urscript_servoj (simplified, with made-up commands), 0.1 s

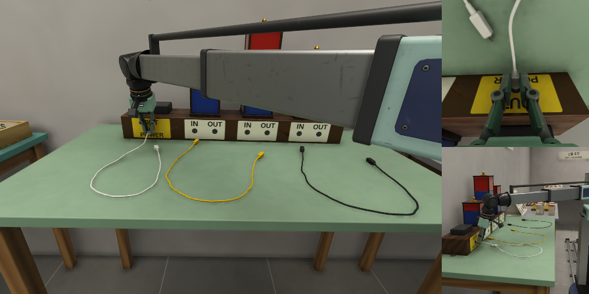R joints 49 89 234 246 -12 -77 43, 666 -774 54, -1 -29 -96, 100 0 0, 13. Torso joints 646. Camera 430 -10 310, -3 -92 -39, -100 2 3
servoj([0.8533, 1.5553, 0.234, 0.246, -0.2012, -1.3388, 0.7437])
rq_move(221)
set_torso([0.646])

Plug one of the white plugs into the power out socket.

servoj([0.8590, 1.5544, 0.237, 0.249, -0.2055, -1.3285, 0.7402])
rq_move(255)
